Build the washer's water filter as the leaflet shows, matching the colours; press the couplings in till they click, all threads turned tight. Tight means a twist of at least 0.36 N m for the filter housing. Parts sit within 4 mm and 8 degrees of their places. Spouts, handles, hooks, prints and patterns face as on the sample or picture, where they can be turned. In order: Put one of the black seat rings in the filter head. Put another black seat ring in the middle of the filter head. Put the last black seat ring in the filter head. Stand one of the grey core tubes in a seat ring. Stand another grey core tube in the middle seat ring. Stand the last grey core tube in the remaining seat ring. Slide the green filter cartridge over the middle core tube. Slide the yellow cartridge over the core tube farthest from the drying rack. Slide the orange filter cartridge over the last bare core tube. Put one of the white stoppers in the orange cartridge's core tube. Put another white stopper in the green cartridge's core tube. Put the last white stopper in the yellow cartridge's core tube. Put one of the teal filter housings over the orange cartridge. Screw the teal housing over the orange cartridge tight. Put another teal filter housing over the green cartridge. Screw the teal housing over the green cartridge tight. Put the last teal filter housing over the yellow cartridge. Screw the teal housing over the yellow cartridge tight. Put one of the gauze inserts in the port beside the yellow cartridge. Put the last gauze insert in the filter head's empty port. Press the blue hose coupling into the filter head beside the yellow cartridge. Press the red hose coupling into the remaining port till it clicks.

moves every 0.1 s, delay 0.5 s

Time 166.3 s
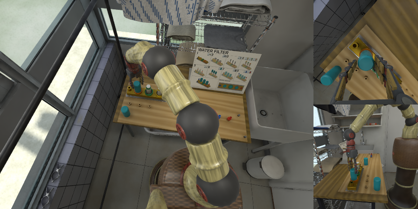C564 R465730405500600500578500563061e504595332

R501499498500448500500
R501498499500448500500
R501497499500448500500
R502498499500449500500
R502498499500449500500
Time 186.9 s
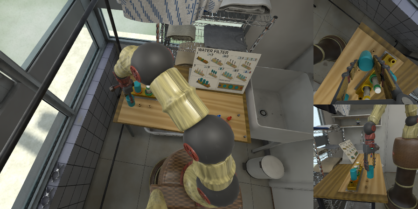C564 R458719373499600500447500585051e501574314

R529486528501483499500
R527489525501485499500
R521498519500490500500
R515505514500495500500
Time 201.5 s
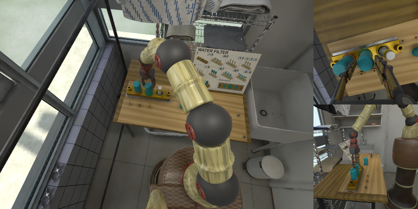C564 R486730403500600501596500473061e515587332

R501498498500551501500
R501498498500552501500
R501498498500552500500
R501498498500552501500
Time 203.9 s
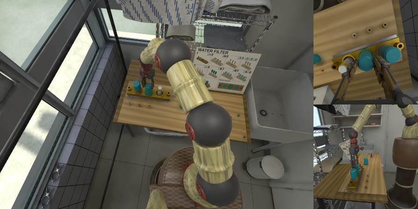C564 R486730402500600500414500551051e514588332

R501498499500552500500
R501498499500552500500
R501498499500552500500
R501498499500548500510
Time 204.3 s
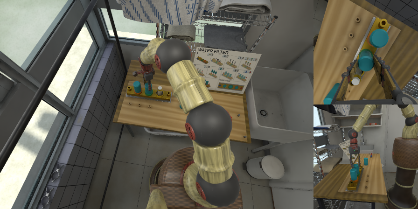C564 R486730402500600500475500597051e515587332

R501498499500530500500
hold
hold
R501498499500500500500
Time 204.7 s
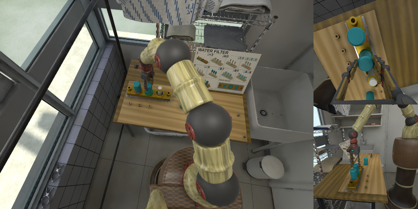C564 R486730402500600500551500586051e515588332

hold
R501498498
hold
hold
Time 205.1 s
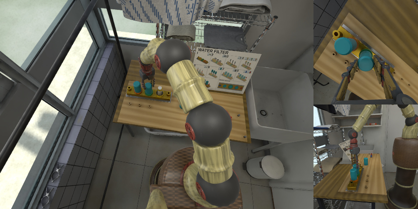C564 R486730403500600500584500554052e514588332

hold
R501498499500478500500
R501498499500456500500
R501498499500449500500
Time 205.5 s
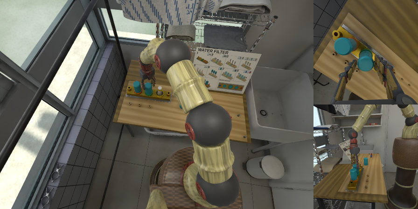C564 R486730403500600500584500554061e514588332

R501498499500449500500
R501498499500449501500
R501498499500448501500
R502498498500448500500
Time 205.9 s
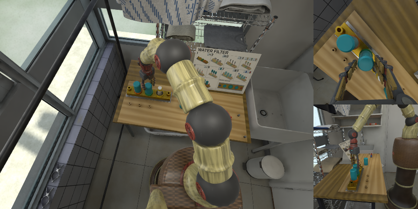C564 R486730402500600500570500572061e514588332

R502498498501448500500
R501498499500449500500
R501497499500449500500
R501498499500448500500
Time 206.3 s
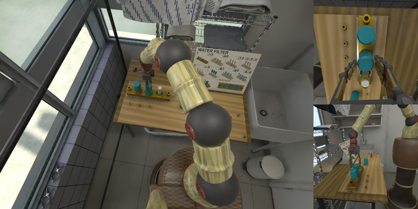C564 R486730403499600500499500600061e515588332

R501498499500448500500
R501498499500449500500
R501498499501449500500
R501498498501448500500
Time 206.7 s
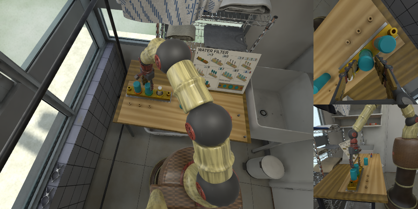C564 R486730403500600500429500570061e515588332

R501498499500448500500
R501498499500449500500
R501498499500449500500
R501498499500448500500
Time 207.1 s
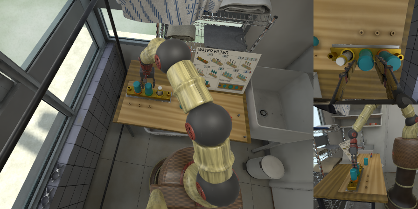C564 R486730403500600500400500499061e515588332

R501498499500448500500
R501498499500449500500
R501498499501449500500
R501498498501448500500
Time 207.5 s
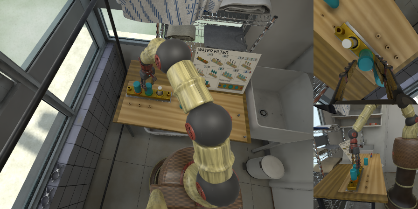C564 R486730402500600500430500429061e515588332

R501498498500448500500
R500498499500449500500
R501498499500449500500
R501498499500448500500
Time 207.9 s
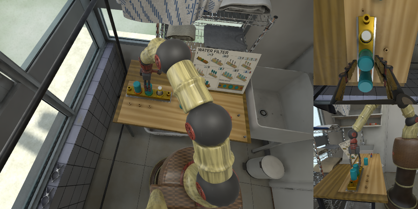C564 R486730403500600500500500400061e515588332

R501498499500448500484
R501498499500449500500
R501498498500452500500
R501498498500470501500
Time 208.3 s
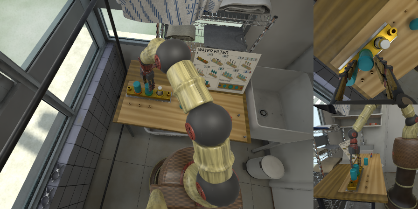C564 R486730403500600500571500430061e515588332

R501498499500493501500
R501497499500521500500
R501498499500542500500
R501498499500550500500
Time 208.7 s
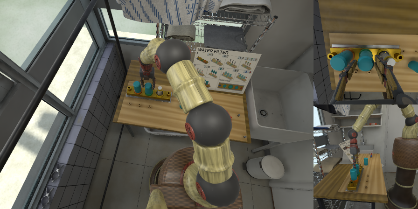C564 R486730403500600500600500500061e514588332

R501498499500552500500
R501498499500552500500
R501498499500552500500
R501498499500552500500
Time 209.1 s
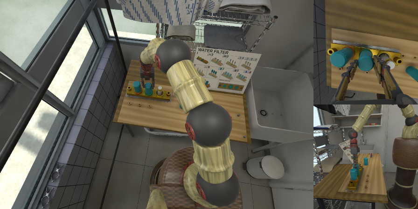C564 R486730402500600500600500495052e515588332

R501498499500551500500
R501498499500551500500
R501498499500552500500
R501498498500552500500
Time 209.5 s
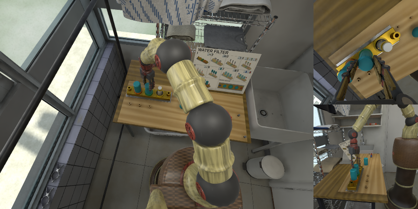C564 R486730403499600500567501426051e515588332

R501498498500552500500
R501498498500552500500
R501498498500552500500
R501498498500552501500
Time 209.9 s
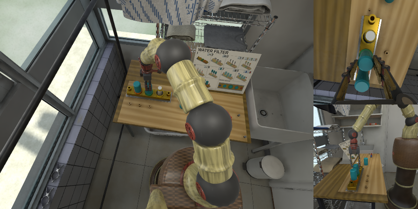C564 R486731403500600501495501400051e515588332

R501498498500551501500
R501498499500551501500
R501498499500552501500
R501498499500552501500
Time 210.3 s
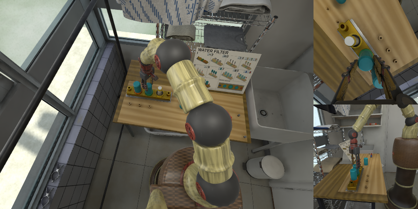C564 R486731402500600501426500433051e514588331

R500498499500552501500
R500498499500552501500
R500498499500552501500
R501498499500552501500
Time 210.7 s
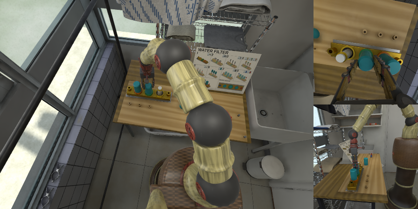C564 R486731402500600501400500505051e514588331

R501498499500552501500
R501498499500551501500
R501498499501548500500
R501498499501531500500
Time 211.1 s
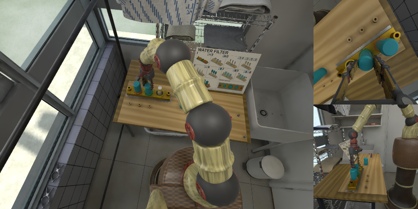C564 R486731402500600500433500574051e514588332

R501498499500512500500
hold
hold
R502498499500501500510
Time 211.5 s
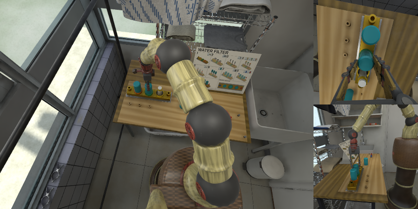C564 R486731403500600500503500600052e515588332

R502498499500500500500
hold
hold
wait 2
R500498498
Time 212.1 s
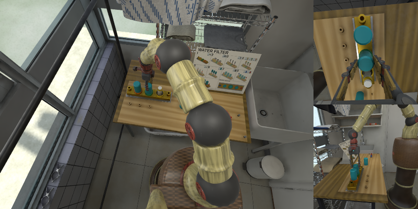C564 R486731403500600501520500598051e515588332

hold
hold
hold
R501493499
